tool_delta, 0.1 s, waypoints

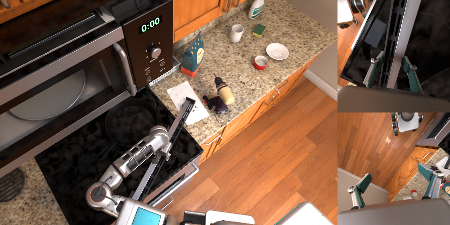R 681 746 311, 0 100 0, -99 0 13, 144. L -55 1251 394, 0 100 0, -89 0 45, 60. Camera 1276, -1 89 46, 100 1 0

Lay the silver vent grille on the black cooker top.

R500500500500500500501 L507502475499500499490
